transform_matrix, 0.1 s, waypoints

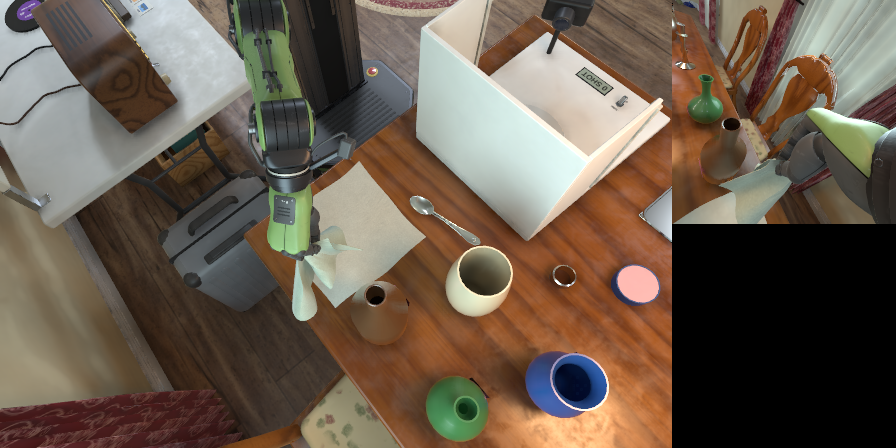R 686 -502 292, 8 7 -99, 60 -80 -1, 0, tips 13 36 124, 18 45 124, 6 45 63, -10 43 56. Camera 950 -541 983, -37 12 -92, 61 78 -14
matrix: 0.799 0.596 0.083 0.686 0.592 -0.803 0.069 -0.502 0.108 -0.006 -0.994 0.292; gripper: 0.000; thumb: 0.013 0.036 0.124; index: 0.018 0.045 0.124; middle: 0.006 0.045 0.063; ring: -0.010 0.043 0.056

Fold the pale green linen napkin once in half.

matrix: 0.802 0.589 0.100 0.689 0.585 -0.808 0.072 -0.505 0.123 0.001 -0.992 0.293; thumb: 0.021 0.075 0.104; index: 0.026 0.011 0.100
